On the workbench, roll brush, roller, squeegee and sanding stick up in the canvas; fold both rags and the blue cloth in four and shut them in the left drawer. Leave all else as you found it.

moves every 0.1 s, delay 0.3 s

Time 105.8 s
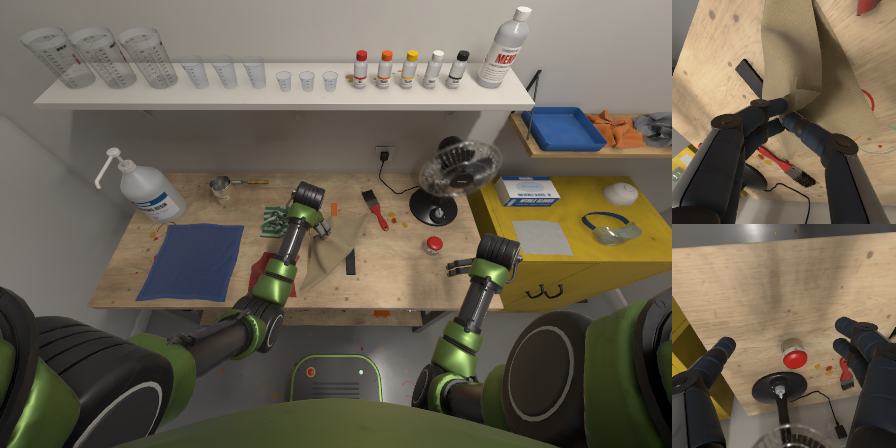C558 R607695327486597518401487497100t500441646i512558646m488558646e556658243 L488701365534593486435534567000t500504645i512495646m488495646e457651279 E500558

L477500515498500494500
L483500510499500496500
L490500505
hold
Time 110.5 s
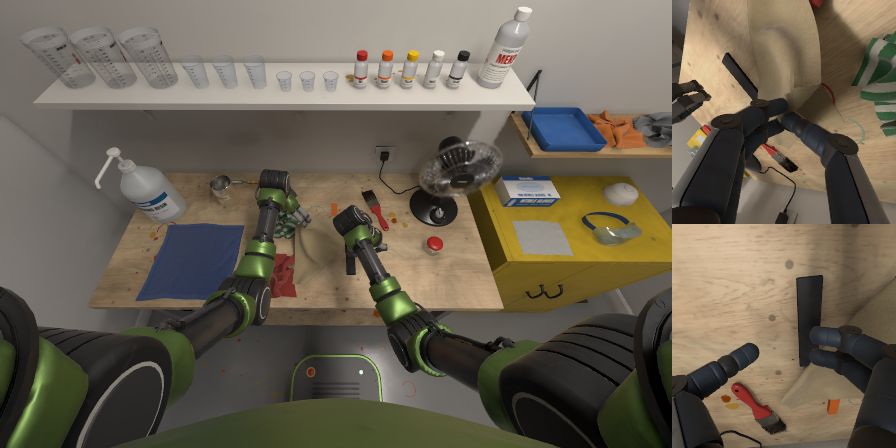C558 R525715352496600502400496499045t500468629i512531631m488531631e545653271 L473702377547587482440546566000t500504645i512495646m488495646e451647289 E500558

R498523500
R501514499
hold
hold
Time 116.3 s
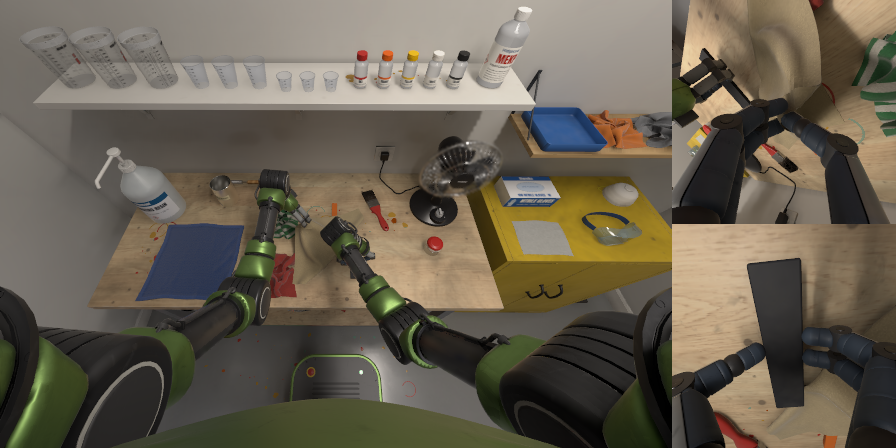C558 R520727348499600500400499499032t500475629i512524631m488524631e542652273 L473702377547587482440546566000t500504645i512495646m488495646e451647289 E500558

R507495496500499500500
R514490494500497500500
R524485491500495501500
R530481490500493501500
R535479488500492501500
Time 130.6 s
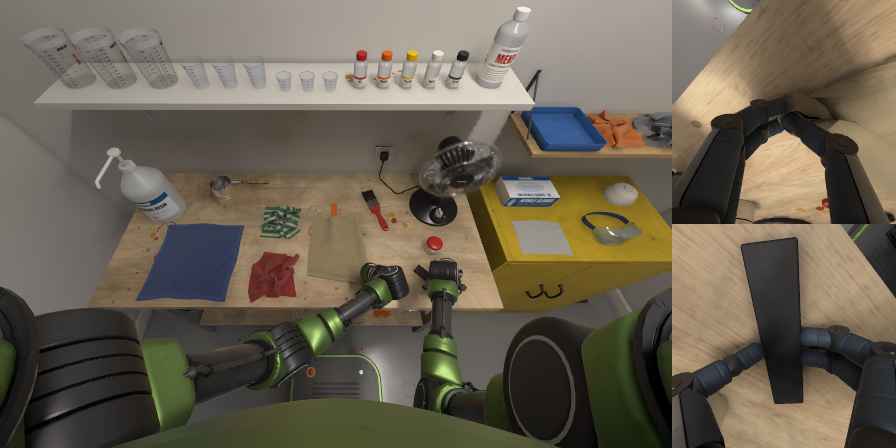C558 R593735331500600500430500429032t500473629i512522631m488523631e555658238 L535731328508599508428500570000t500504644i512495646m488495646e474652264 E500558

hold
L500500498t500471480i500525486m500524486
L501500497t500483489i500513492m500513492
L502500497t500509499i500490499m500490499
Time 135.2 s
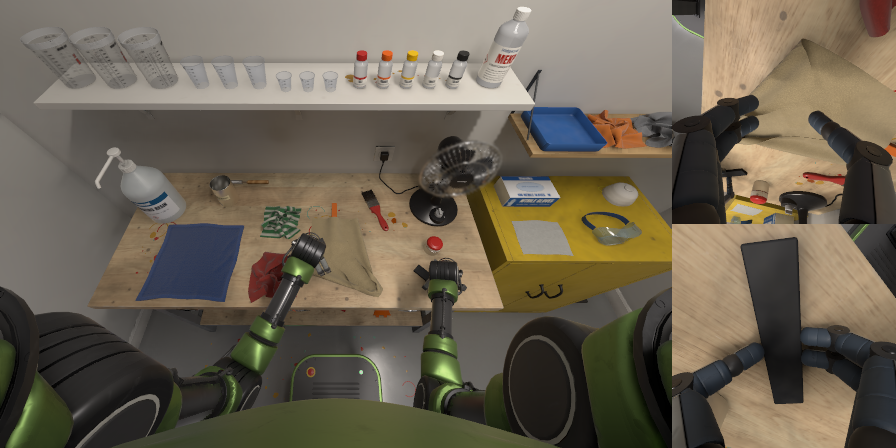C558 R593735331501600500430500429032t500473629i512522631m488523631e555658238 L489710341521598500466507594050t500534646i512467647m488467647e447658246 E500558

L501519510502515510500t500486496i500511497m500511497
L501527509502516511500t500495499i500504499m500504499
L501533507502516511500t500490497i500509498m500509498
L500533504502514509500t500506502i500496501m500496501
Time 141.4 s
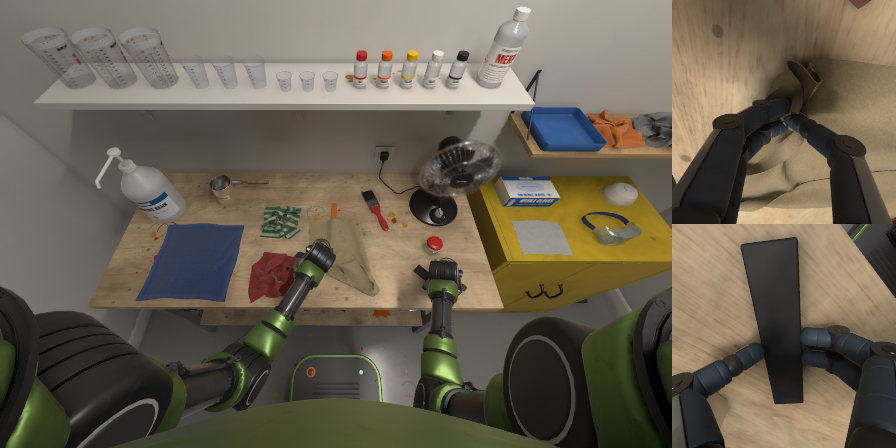C558 R593735331501600500430500429032t500473629i512522631m488523631e555658238 L489731347500600500496500600000t500510644i512497645m488498646e451658254 E500558

L498480494
L498482493
Rt500504498i500498499m500499500 L498487495
hold
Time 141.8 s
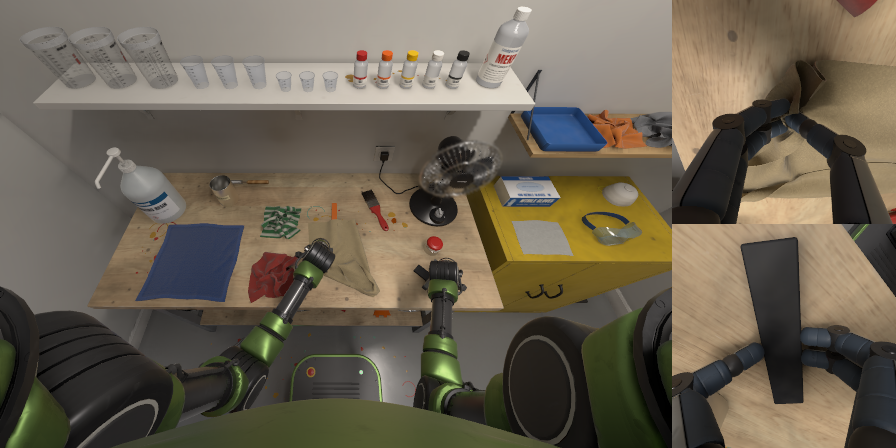C558 R593735331501600500430500429032t500473629i512522631m488523631e555658238 L489727345500600500496500600000t500510644i512497645m488498646e450658251 E500558

hold
hold
hold
L498505496
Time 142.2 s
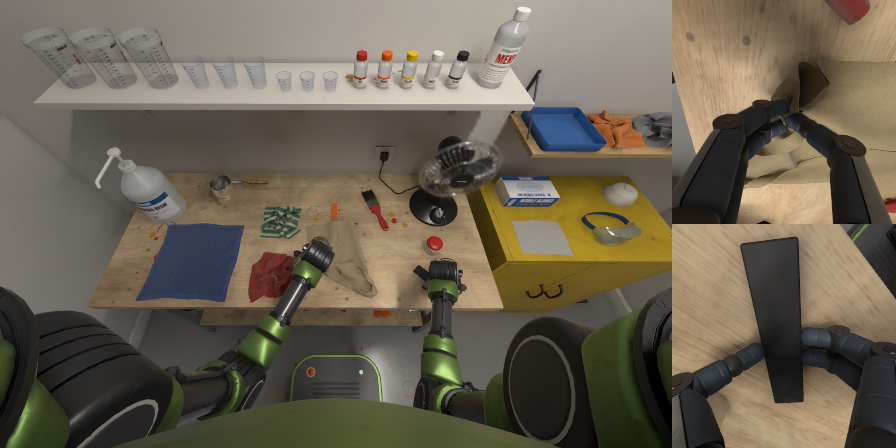C558 R593735331501600500430500429032t500474629i512523631m488523631e555658238 L488722343500600500496500600000t500510644i512497645m488498646e449658249 E500558

L496510492
L494514490
L494514490
L496510493
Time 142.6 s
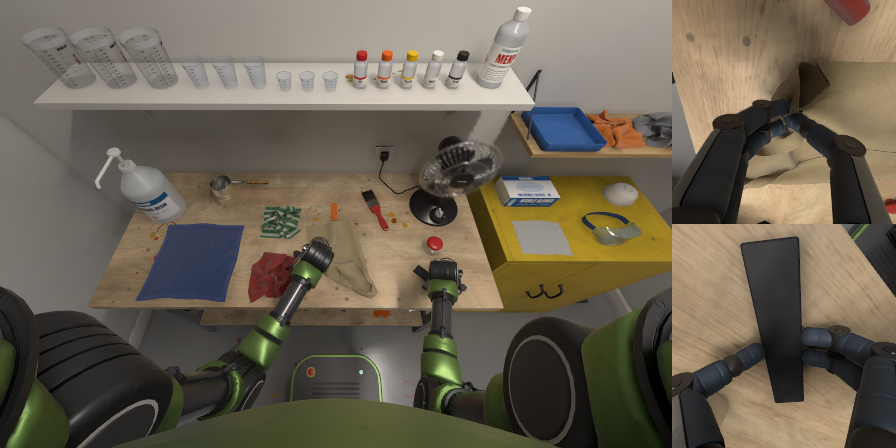C558 R593735331501600500430500429032t500474629i512523631m488523631e555658238 L488723343500600500496500600000t500510644i512497645m488498646e449658249 E500558

L498505496
hold
hold
hold
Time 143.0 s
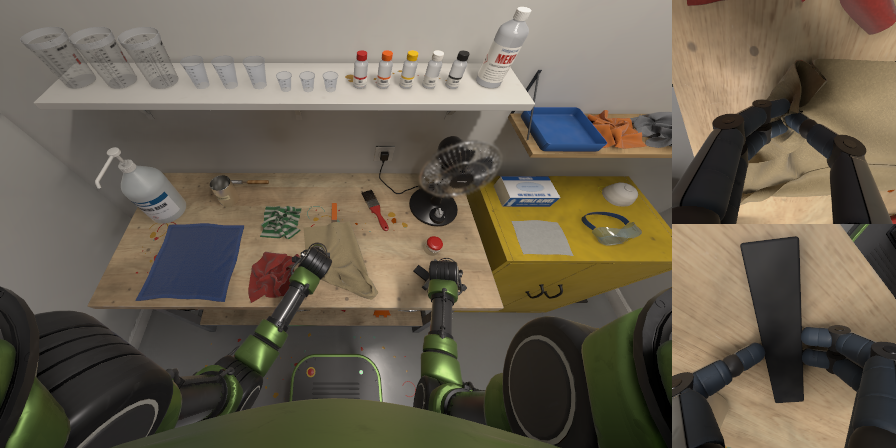C558 R593735331501600500430500429032t500474629i512523631m488523631e555658238 L487727340500600500496500600000t500510644i512497645m488498646e448658247 E500558

Ri500497499m500497499
Lt500474484i500519489m500520488
Lt500489493i500503496m500503495
L500498499t500509500i500484501m500484500
Lt500517501i500478501m500477501
L500498499t500520503i500477502m500476502
L499498499t500511502i500488501m500487501
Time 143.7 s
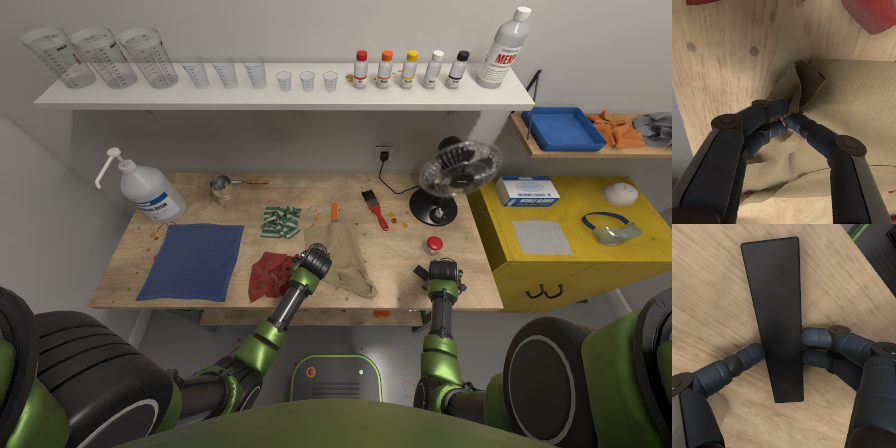C558 R593735331501600500430500429032t500474629i512523631m488523631e555658238 L486727340500600500496500600000t500509643i512496645m488497645e448658247 E500558

L499498499t500503500i500496500m500496500
L499498499t500499500
L500498499i500501500m500501500
hold
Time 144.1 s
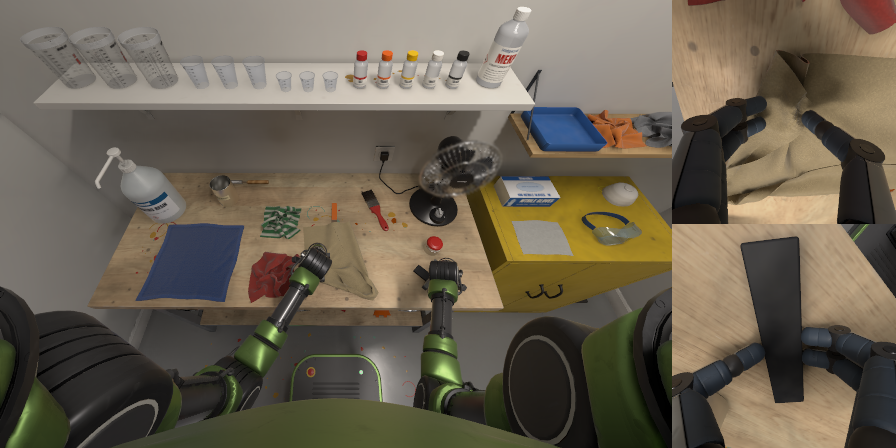C558 R593735331501600500430500429032t500474629i512523631m488523631e555658238 L486727340500600500496500600036t500527646i512474647m488474646e448658246 E500558

hold
hold
L492497502
L486494505
L481492507
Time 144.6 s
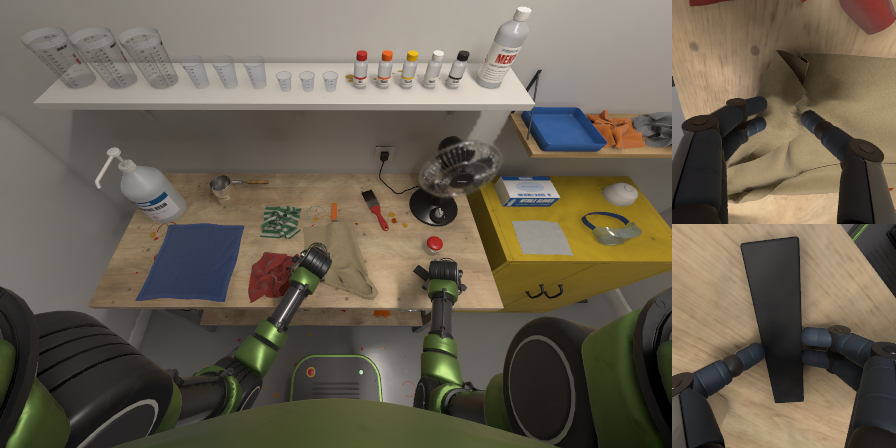C558 R593735331501600500430500429032t500474629i512523631m488523631e555658238 L487726340500600500496500600034t500526645i512475646m488475646e448658246 E500558

L481491508
L486493505
hold
hold
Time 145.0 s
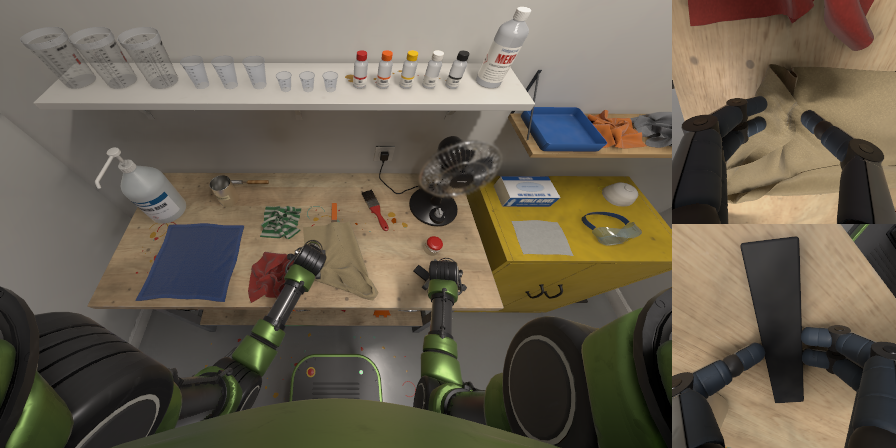C558 R593735331500600500430500429032t500474629i512523631m488523631e555658238 L482725342500600500496500600034t500526645i512475646m488475646e447658246 E500558

L499500499
hold
L500500500t500496500i500504500m500504500
L502499502500501500500t500495500i500505500
L504499506499503500500t500495500i500505500m500505500
L507500510499506500500t500496500i500504500m500505500
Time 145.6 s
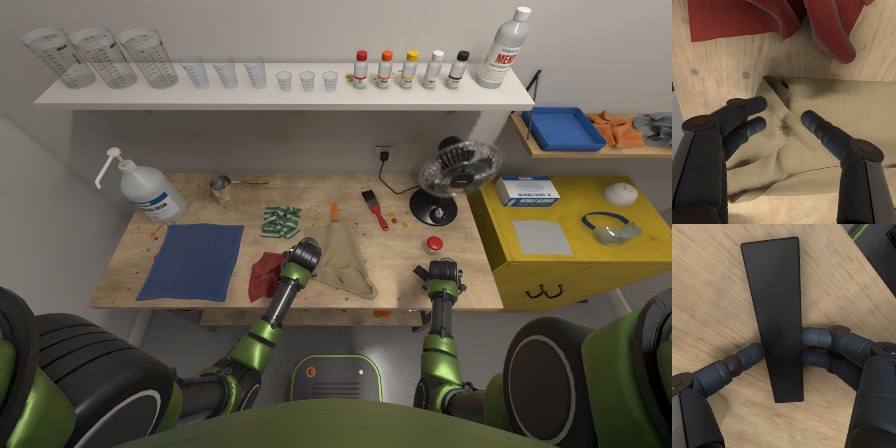C558 R593735331501600500430500429032t500474629i512523631m488523631e555658238 L479723343500600500496500600034t500526645i512475646m488475646e447658246 E500558

L509500514498509500500t500492497i500506498m500506498
L511501515498513500500t500499500i500502500m500502500
L511502515497515500500t500493498i500505499m500505499
L508507509497513500500t500503501i500498501m500498501
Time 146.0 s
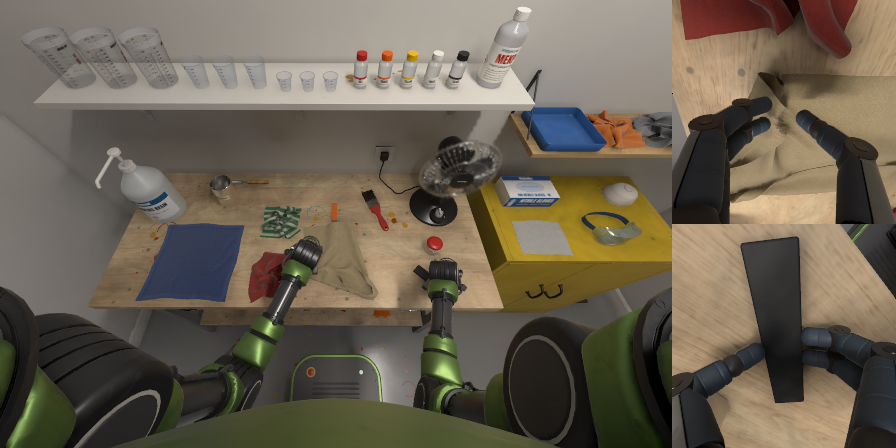C558 R593735331501600500430500429032t500474629i512523631m488523631e555658238 L480723344500600499498501600024t500521645i512480646m488479646e448658249 E500558

L505511504498510500500i500498501m500499501
L501514499
L500514497
L499511496
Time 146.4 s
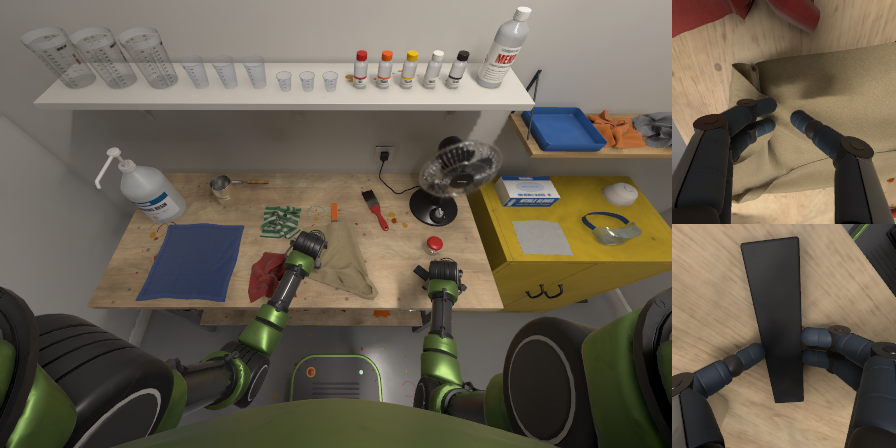C558 R593735331501600500430500429032t500474629i512523631m488523631e555658238 L484725350499600496515505599014t500515644i512484646m488484646e451658255 E500558

L500509497
hold
Rt500503499m500496498
hold
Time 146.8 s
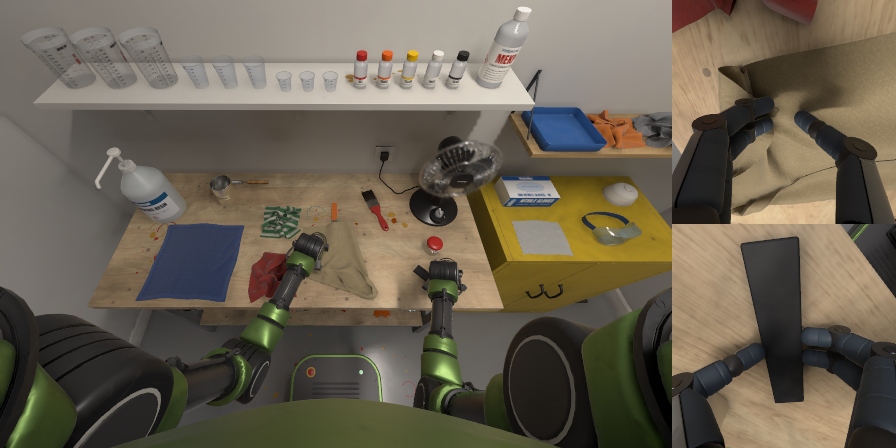C558 R593735331501600500430500429032t500474629i512523631m488523631e555658238 L485730350499600495520505598020t500519645i512482647m488482647e451657256 E500558

hold
L499500499
hold
L499501499
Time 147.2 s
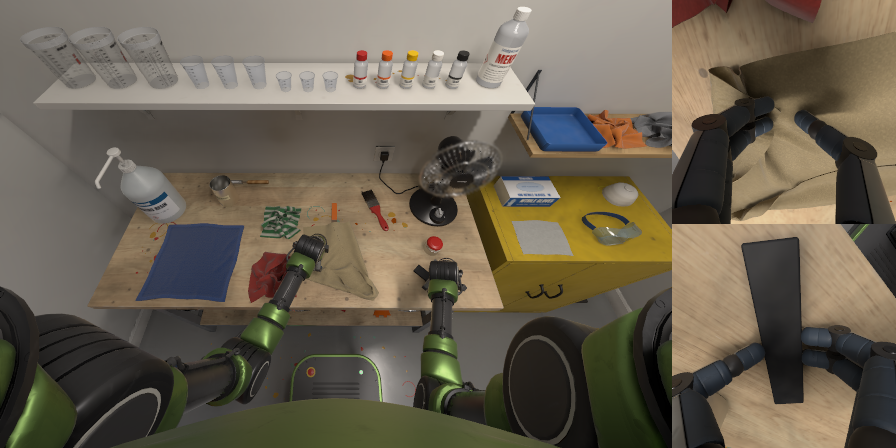C558 R593735331501600500430500429032t500474629i512523631m488523631e555658238 L485731350499600495520505598020t500519645i512482647m488482647e451657256 E500558

hold
L500500499
hold
Lt500500501
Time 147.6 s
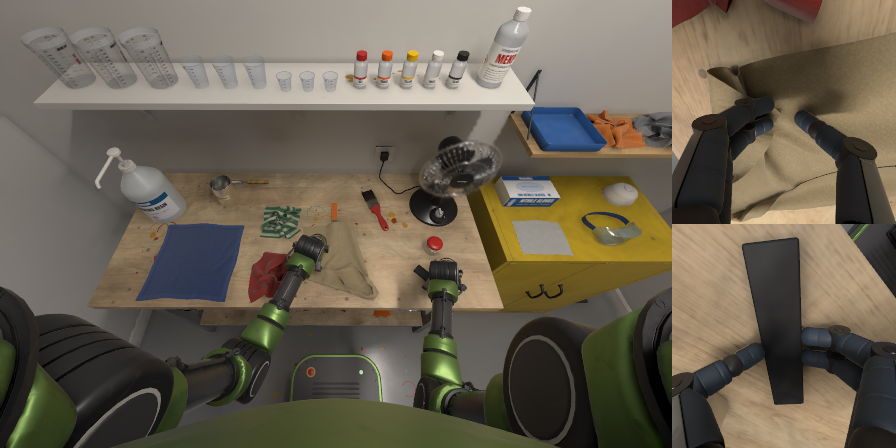C558 R593735331501600500430500429032t500474629i512523631m488523631e555658238 L485731350499600495520505598020t500519645i512482647m488482647e451657256 E500558

hold
hold
L499501499
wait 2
L499501497t500504500i500496500m500496500
L499501496t500514500i500488500m500488500
L499501495501500500500t500526499i500480500m500480500
L499501495t500535498i500477500m500476500
L499501495t500531497
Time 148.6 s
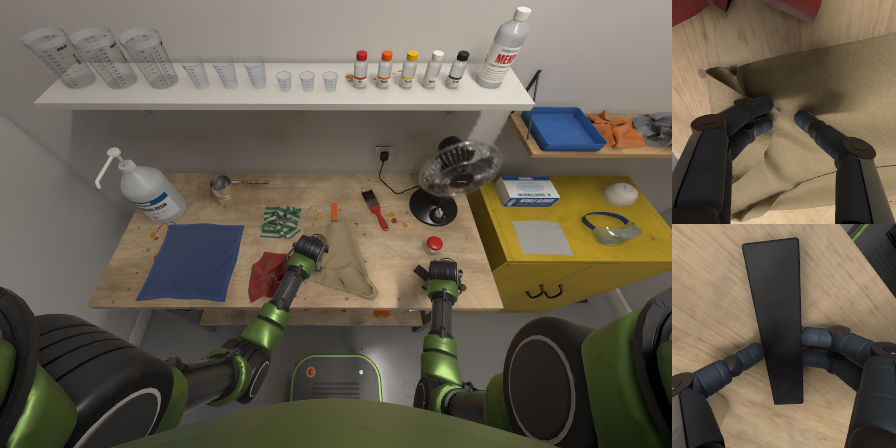C558 R593735331500600500430500429032t500474629i512523631m488523631e555658238 L485731350499600495520505598023t500520645i512480647m488480647e451657256 E500558

L499501495t500522497
L499500495t500509499
L498500495t500495502i500501500m500502500
L498499495501500499500t500481502i500509499m500509499
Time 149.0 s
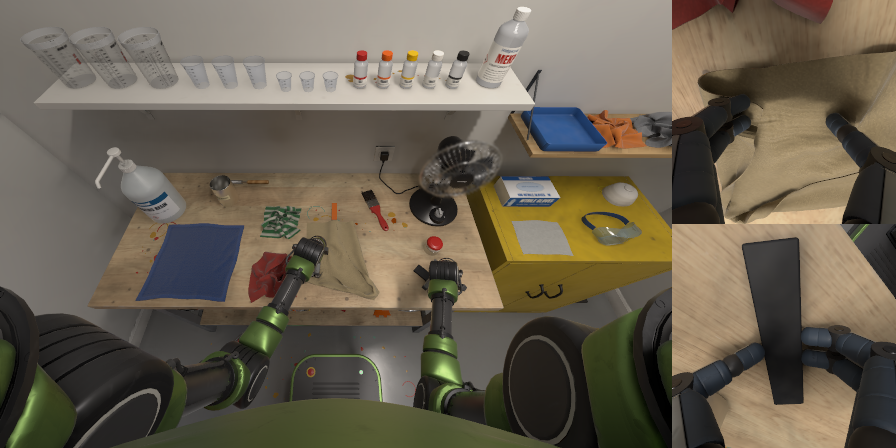C558 R593735331501600500430500429032t500474629i512523631m488523631e555658238 L485732348499600496520504598081t500555643i512457647m488457647e451658254 E500558

L499499495t500469500i500518498m500518498
L499500494t500463496i500524496m500524496
L499501495i500519497m500519497
L499500495t500487497i500513498m500513498
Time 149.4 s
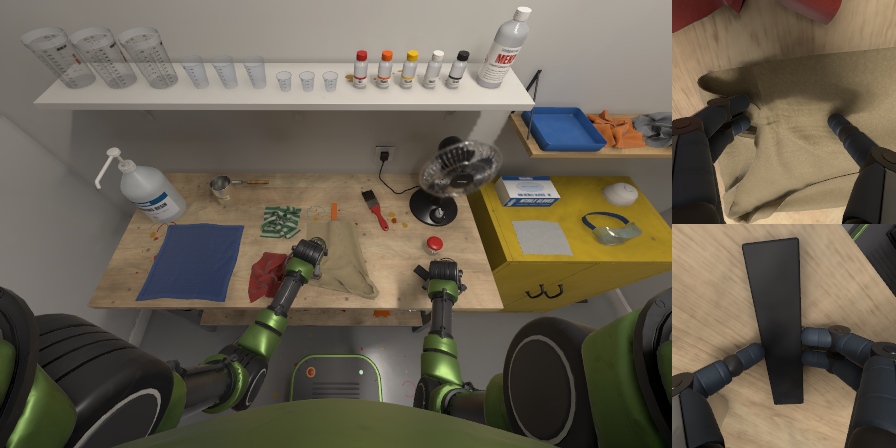C558 R593735331501600500430500429032t500474629i512523631m488523631e555658238 L484731347499600497520503598071t500549645i512461646m488461646e450658253 E500558

L499499495t500498501i500506501m500506501
L499499495501500500500t500502503
L498499495t500504503m500500502
L498500495i500500501m500500501
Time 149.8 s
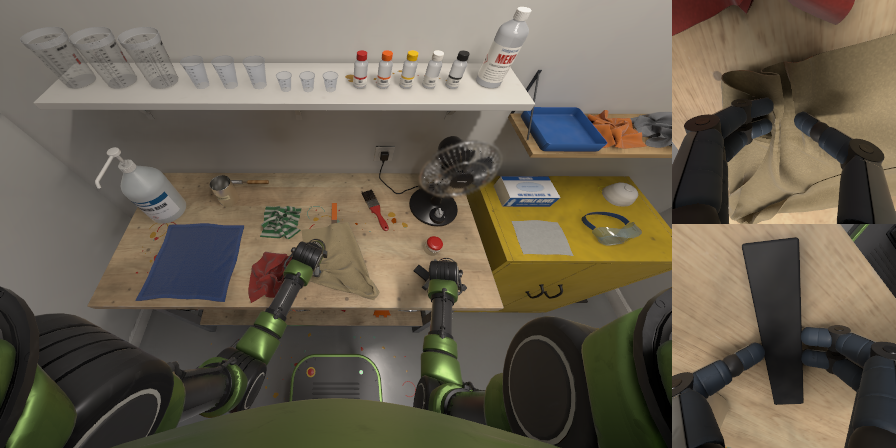C558 R593735331501600500430500429032t500474629i512523631m488523631e555658238 L484732345500600497520503598019t500519641i512483643m488482643e449658251 E500558

L499500496i500500501m500500501
L499500496
L499500495t500502501i500499501m500499501
hold
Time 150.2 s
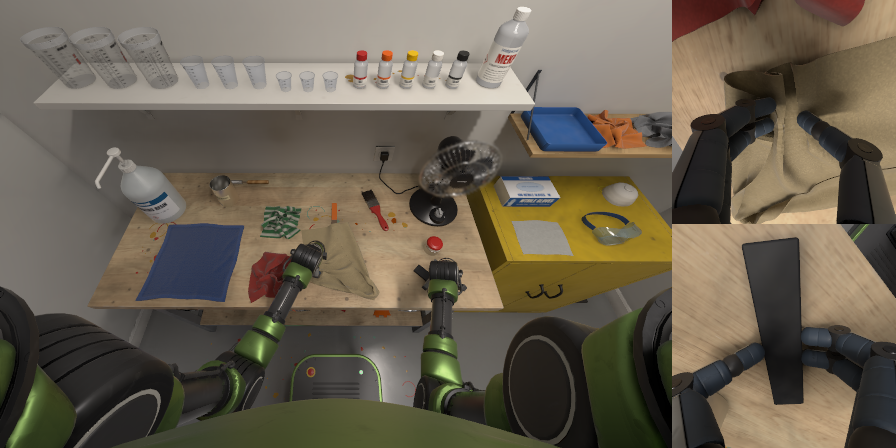C558 R593735331501600500430500429032t500474629i512523631m488523631e555658238 L484732344500600498520502598022t500522644i512484645m488483645e449658249 E500558

hold
hold
hold
L499496499501499500500
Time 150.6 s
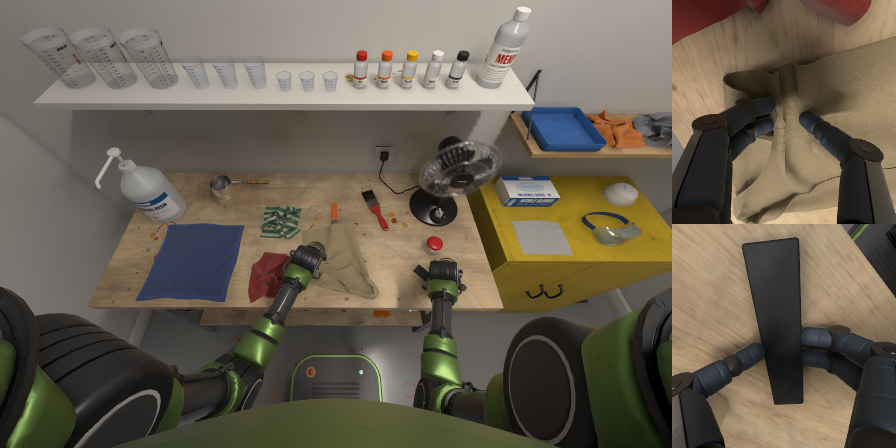C558 R593735331501600500430500429032t500474629i512523631m488523631e555658238 L484731343500600498520502598024t500524645i512483646m488483646e448658248 E500558

L499490498501498500500t500501500i500497500m500497500
L498481498502495500500t500503501i500493501m500493501
L497476496502492500500t500504501i500490501m500490501
L493476492501490500500i500492500m500492500
L489479488500490500500t500502500
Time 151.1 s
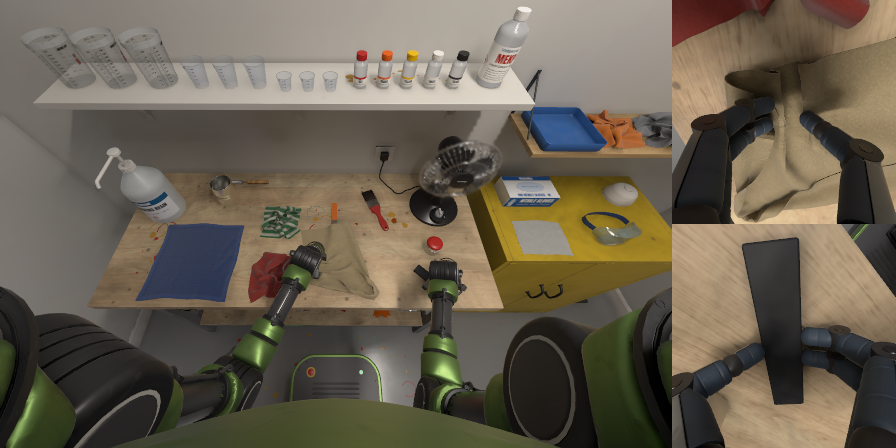C558 R593735331501600500430500429032t500474629i512523631m488523631e555658238 L483730343500600499518501598027t500525645i512481646m488481646e448658247 E500558

L487484486500491500500
L487488486500492500500
L489493488500494500500
L491496491500496500500
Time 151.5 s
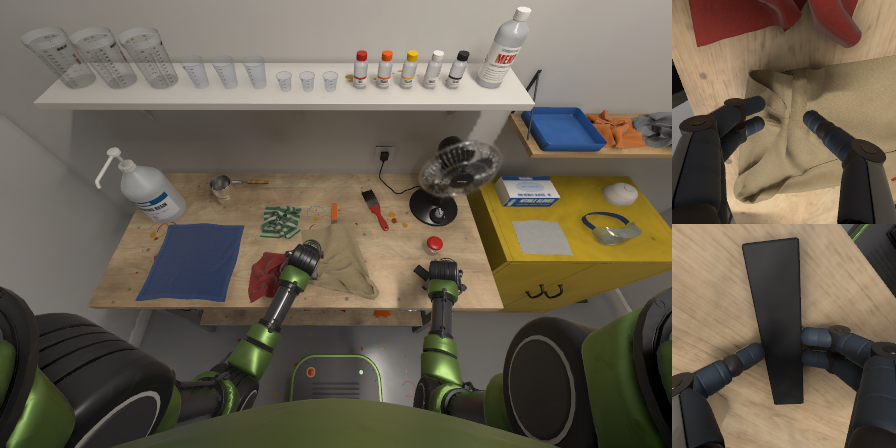C558 R593735331500600500430500429032t500474629i512523631m488523631e555658238 L481722340500600500507500600039t500529646i512473646m488473646e446658244 E500558

L494498494500497500500
L497499497
hold
hold
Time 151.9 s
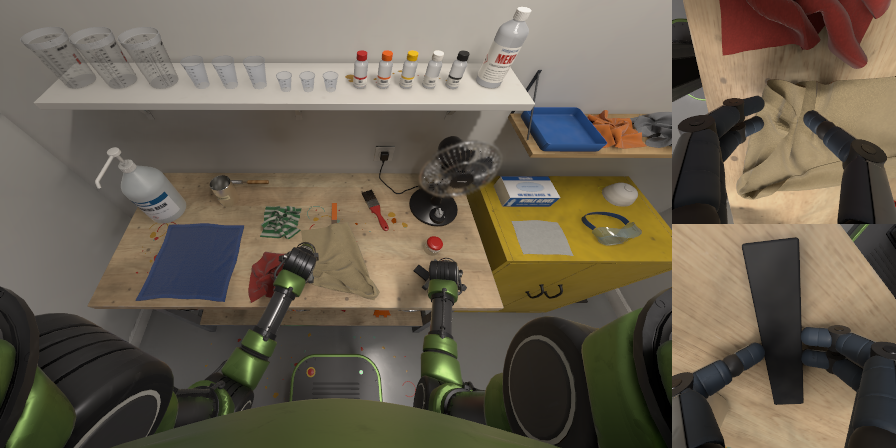C558 R593735331501600500430500429032t500474629i512523631m488523631e555658238 L477719336500600500500500600039t500529646i512472646m488472646e445658239 E500558

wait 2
R499501499
R499502499
R500502499
hold
R500500499
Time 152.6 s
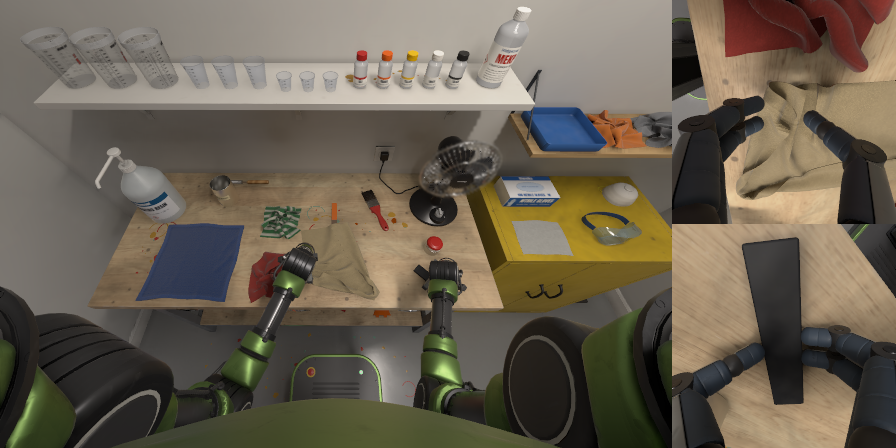C558 R593735331501600500429500429032t500474629i512523631m488523631e555658238 L477719336500600500499500600039t500529646i512472646m488472646e444658239 E500558

hold
hold
Rt500501500i500498499m500499500
Rt500500501i500499500m500499500
Rt500499500i500502500m500502500
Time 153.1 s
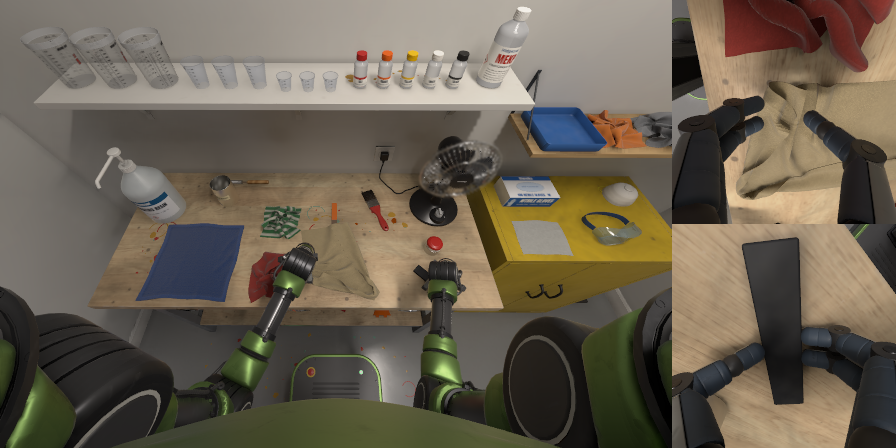C558 R593736331501600500429500429032t500474629i512523631m488523631e555658239 L477719336500600500499500600039t500529646i512472646m488472646e444658239 E500558

Rt500497500i500503500m500503500
Rt500496500i500504500m500504500
Rt500494501i500507500m500507500
Rt500494502
Rt500495502
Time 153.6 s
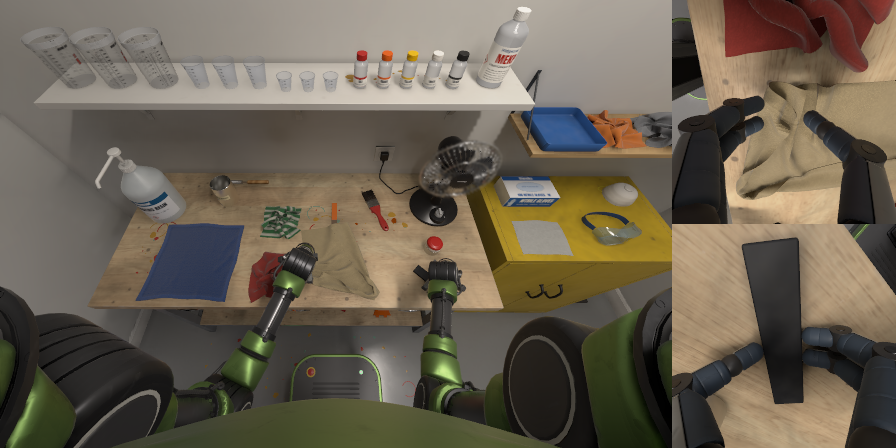C558 R593736331501600500430500429035t500472629i512525631m488525631e555658239 L477719336500600500499500600039t500529646i512472646m488472646e444658239 E500558

Rt500496502
hold
Rt500496501
hold
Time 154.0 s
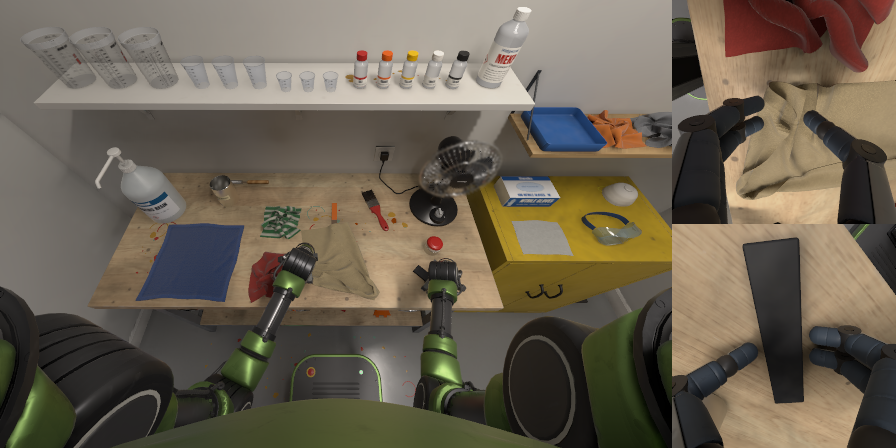C558 R593735331501600500430501429047t500467631i512531631m488531631e555658239 L477719336500600500499500600039t500529646i512472646m488472646e444658239 E500558

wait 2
R500492499t500498501 L499497508501500500500t500497499i500502500m500502500
R500482499500499501500 L497495519502500500500t500488496i500509498m500509498
R499471500501498502500t500502499 L495493532503500500500t500496499i500503500m500503500
R497465501502497503500t500504498 L494494541504500500500t500488497i500510498m500510498
R492463504503496504500 L494494546505500500500t500505502i500497501m500498501
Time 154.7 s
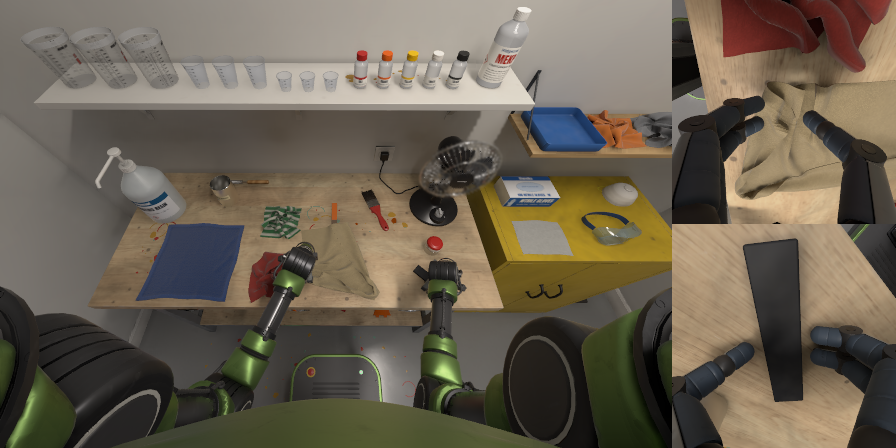C558 R593734331501600500430501429051t500463632i512531631m488531631e555658238 L477719338500600501499499600037t500527645i512473646m488473646e445658239 E500558

R487463508504495505500 L495497548505500500500i500497501m500497501
R480466513505494505500 L496499549
R475469517505494505500 L498502550501500500500
R471474520505494505500 L499507549498500500500
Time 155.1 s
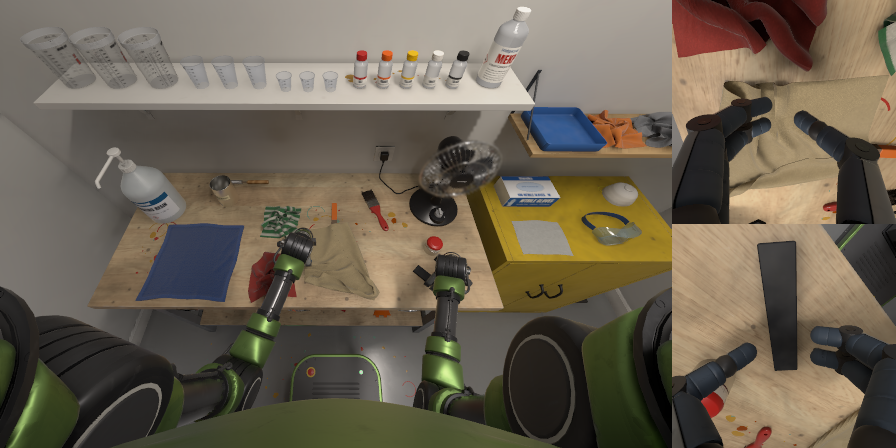C558 R592722332497600503432500426047t500467630i512532631m488532631e554658236 L475717352500600505499495600025t500521644i512479646m488479646e448658248 E500558

R469477522504495505500 L500512546496500500500
R466481524504495505500 L499516538495500500500
R464483526504495505500 L499519527496500500500
R465487524504496504500 L499521514
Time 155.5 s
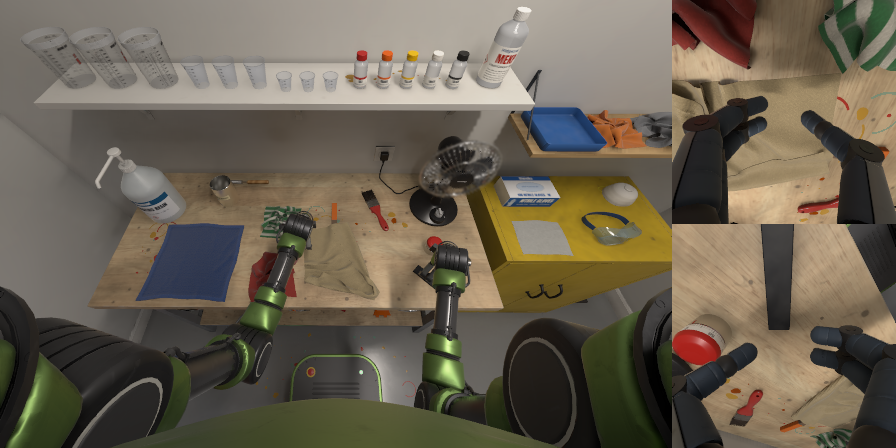C558 R583712338491599508438501422047t500467630i512532631m488532631e555658236 L474719370500600505499495600033t500526645i512476646m488475647e452656264 E500558

R468490521503496503500 L500521505499500500500
R475494515502497503500 L500519500
R481496512502498502500 L500515498
L499509498
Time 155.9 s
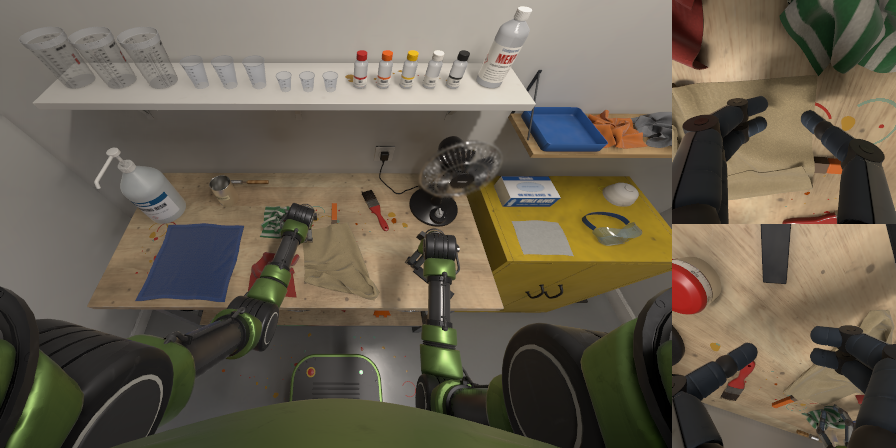C558 R571707347485598512442501418047t500467630i512532631m488532631e557658239 L474726379500600500499500600033t500526645i512476646m488475647e455652278 E500558

R495499503
hold
L500500499
hold
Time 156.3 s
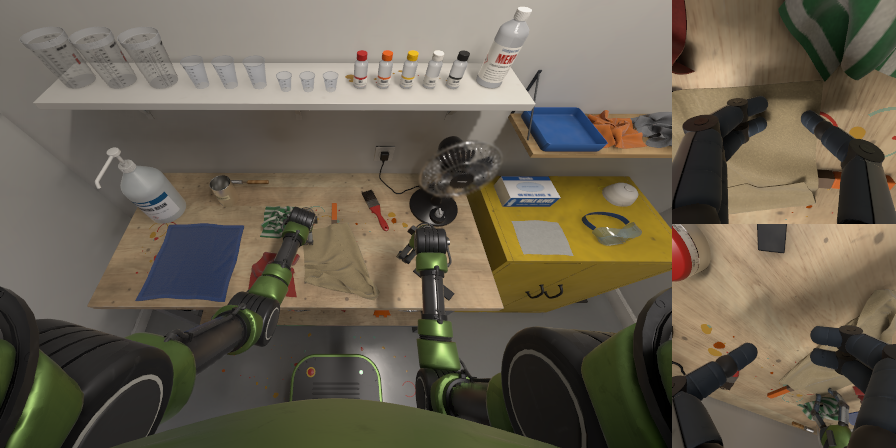C558 R565705351483598513444502417047t500467630i512532631m488532631e557658243 L474731379500600500499500600034t500526645i512476646m488475647e455651280 E500558

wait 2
Rt500495505i500505505m500505505
Rt500481513i500518513m500518513
Rt500467515i500532515m500532515
Rt500468510i500535509m500535509
Rt500481504i500523503m500523503
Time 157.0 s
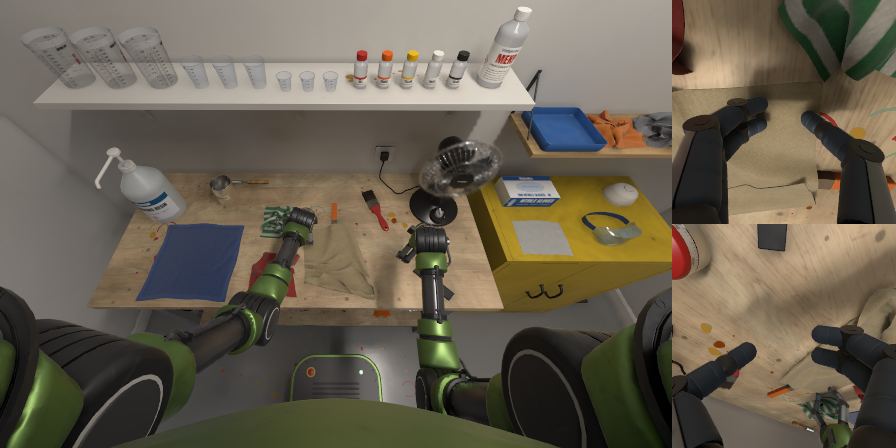C558 R564705352483598514444502417054t500464633i512535634m488535634e557658243 L474731379500600500499500600034t500526645i512476646m488475647e455651280 E500558

Rt500489500i500511500m500511500
Ri500503500m500503500
hold
hold
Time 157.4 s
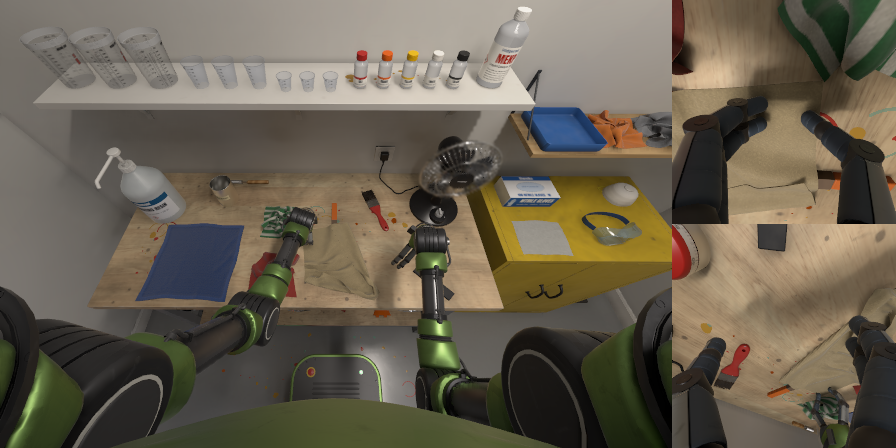C558 R564705352483598514444502417126t500429646i512573647m488573647e557658243 L474731379500600500499500600034t500526645i512476646m488475647e455651280 E500558

hold
L500501499
hold
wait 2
L499501499i500499500
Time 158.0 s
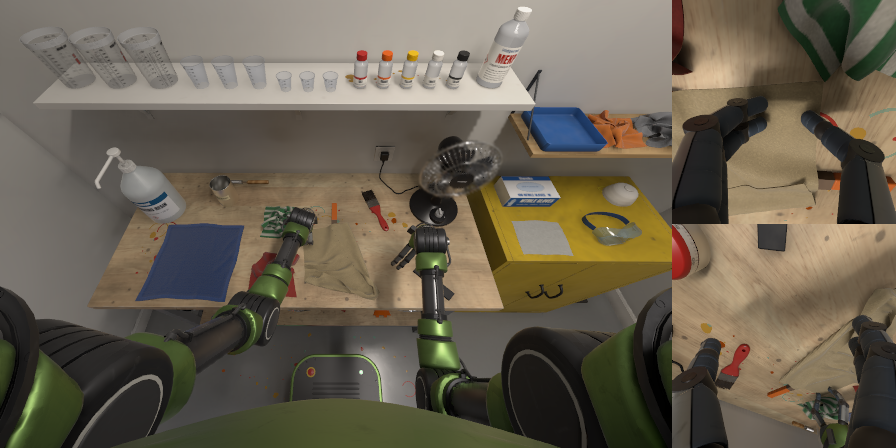C558 R564705352483598514444502417126t500425646i512574647m488574647e557658243 L474731379500600500499500600033t500526645i512476646m488475647e455651280 E500558

L499502499
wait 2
Lt500497500i500503500m500504500
L500502498t500496500i500504500m500505500
L500502497i500504500
L500502496t500496500i500504500m500505500
L499502496t500496500i500504500m500504500
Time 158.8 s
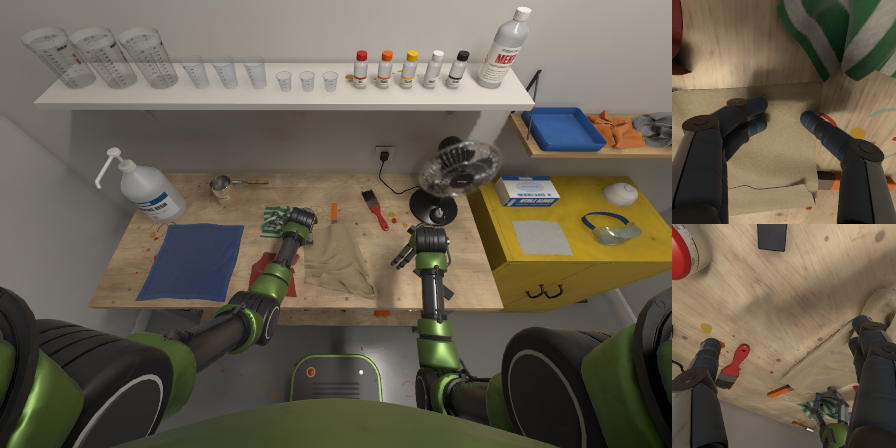C558 R564705352483598514444502417126t500425646i512574647m488574647e557658244 L474732379500600500499500600031t500525645i512476646m488477646e455651281 E500558

L499502496i500504500m500504500
L499502496t500496500i500504500m500504500
L499502496i500504500m500504500
L499502496t500497500i500504500m500504500
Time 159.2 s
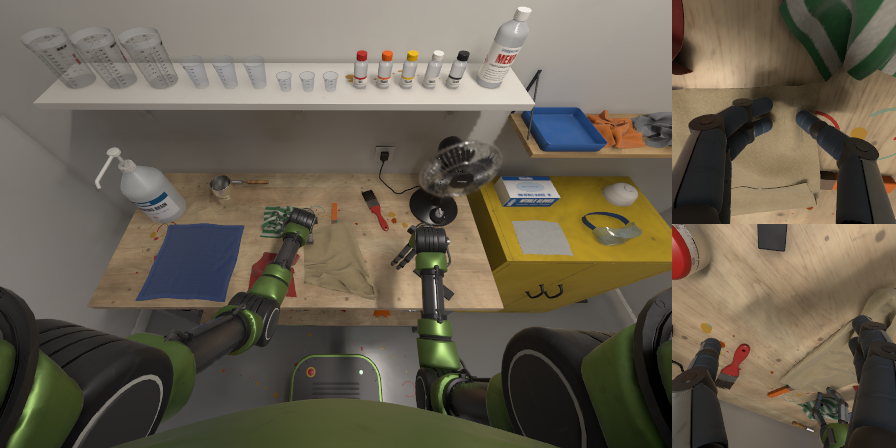C558 R564705352483598514444502417126t500425646i512574647m488574647e557658244 L474732379500600500499500600022t500520645i512481646m488482646e455651280 E500558

L499502496t500497501i500504501m500504501
L499502496t500497501i500504501m500504501
L500502496t500496500i500504500m500505500
L500502496t500495500i500505500m500506500
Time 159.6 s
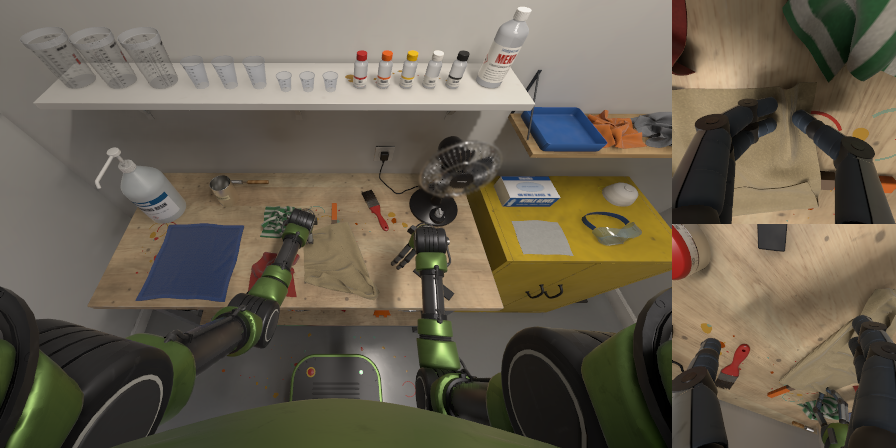C558 R564705352483598514444502417126t500425646i512574647m488574647e557658244 L474732378500600500499500600014t500517645i512486646m488486646e455651280 E500558

Lt500495500i500505500m500506500
Lt500496500i500505500m500505500
L499502498t500496500i500505500m500505500
Lt500496500i500505500m500505500
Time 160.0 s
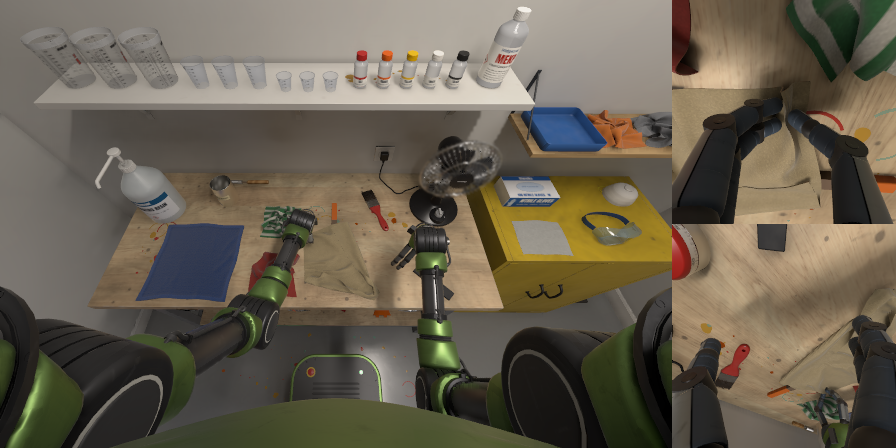C558 R564705352483598514444502417126t500425646i512574647m488574647e557658244 L474731378500600500499500600003t500512645i512491647m488492647e455651279 E500558

Lt500495500i500505500m500505500
Lt500494498i500505498m500506498
Lt500481490i500515492m500516492
Lt500470481i500524486m500525485
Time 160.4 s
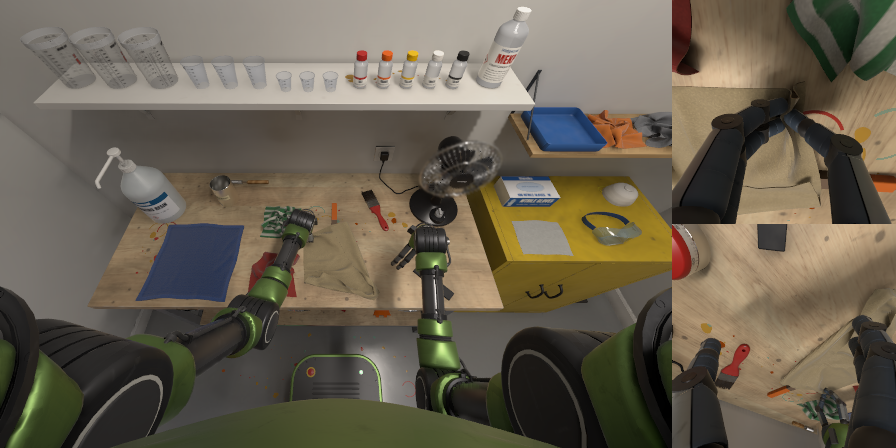C558 R564705352483598514444502417126t500425646i512574647m488574647e557658244 L474731378500600500499500600000t500509646i512495647m488495648e455651279 E500558

Lt500467478i500526484m500528483
Lt500468478
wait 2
R495500502500499501500t500504500i500495500m500495500
R489500506501497501500t500505500
R482501510501496501500i500495500m500496500
R477502513501494501500t500504500i500496500m500496500
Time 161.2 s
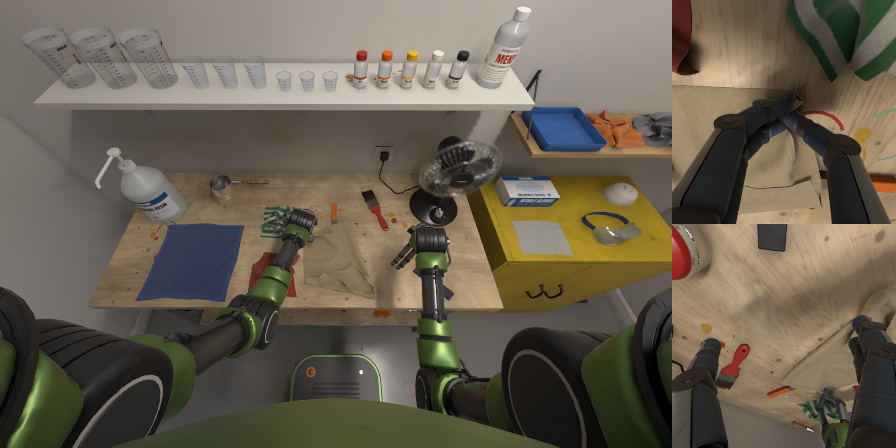C558 R564705352483598514444502417126t500425646i512574647m488574647e557658244 L474731378500600500499500600000t500507645i512497647m488496647e455651279 E500558

R475502515502494502500t500504500i500496500m500496500
R474503515502494502500t500504500i500496500m500496500
R474503515502494502500t500504500i500496500m500496500
R473504515502493502500t500504500i500496500m500496500
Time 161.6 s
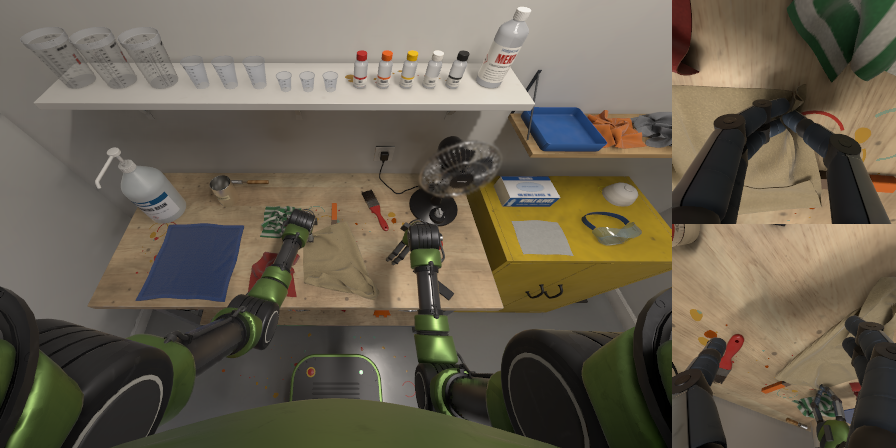C558 R558706356481597513449502414118t500431646i512567647m488567647e557658246 L474731378500600500499500600000t500507645i512497647m488496647e455651279 E500558

R473503515502493502500t500504500i500496500m500496500
R473504515501494502500t500504500i500496500m500496500
R474504515501494502500t500504500i500496500m500496500
R474504515502494502500t500504500i500496500m500496500
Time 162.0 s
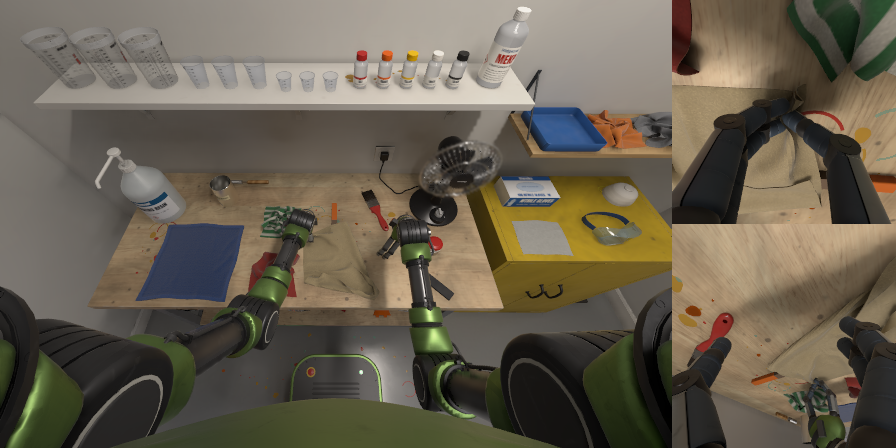C558 R549707361478596514455503411108t500437646i512562647m488562647e557658251 L474731378500600500499500600000t500507645i512497647m488496647e455651279 E500558

R474505514502494501500t500503500i500496500m500496500
R473505514502494501500t500504500i500496500m500496500
R473505514502494502500i500496500m500496500
R473505514502493502500t500504500i500496500m500496500
